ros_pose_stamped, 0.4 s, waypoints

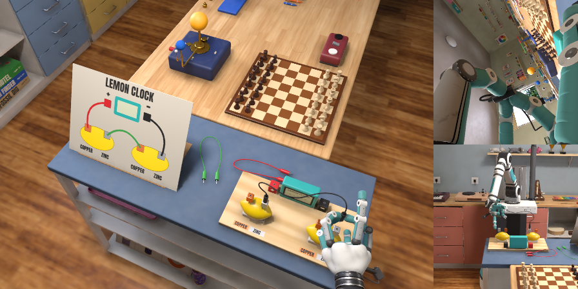R 730 -88 206, 95 32 -2, -32 94 -9, 8, tips 0 -12 131, 96 -31 143, 6 11 132, -7 10 132, -90 -29 145. Base. Camera 237 17 1008, 55 26 -79, 42 -91 0
pose: {position: {x: 0.7300, y: -0.0881, z: 0.2062}, orientation: {x: -0.145, y: 0.699, z: 0.082, w: 0.695}}
gripper: {position: 0.0085}
thumb: {thumb_x: 0.0000, thumb_y: -0.0120, thumb_z: 0.1312}
index: {index_x: 0.0956, index_y: -0.0308, index_z: 0.1427}
middle: {middle_x: 0.0061, middle_y: 0.0112, middle_z: 0.1316}
ring: {ring_x: -0.0066, ring_y: 0.0099, ring_z: 0.1320}
little: {little_x: -0.0896, little_y: -0.0287, little_z: 0.1451}
base: {forward: 0.0000, left: 0.0000, turn_left: 0.000}

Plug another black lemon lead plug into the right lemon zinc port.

pose: {position: {x: 0.7467, y: -0.0954, z: 0.1494}, orientation: {x: -0.160, y: 0.686, z: 0.095, w: 0.703}}
gripper: {position: 0.0000}
thumb: {thumb_x: 0.0000, thumb_y: 0.0003, thumb_z: 0.1214}
index: {index_x: 0.0955, index_y: -0.0308, index_z: 0.1427}
middle: {middle_x: -0.0014, middle_y: -0.0007, middle_z: 0.1205}
ring: {ring_x: -0.0012, ring_y: -0.0028, ring_z: 0.1219}
little: {little_x: -0.0894, little_y: -0.0286, little_z: 0.1452}
base: {forward: 0.0001, left: 0.0000, turn_left: 0.000}
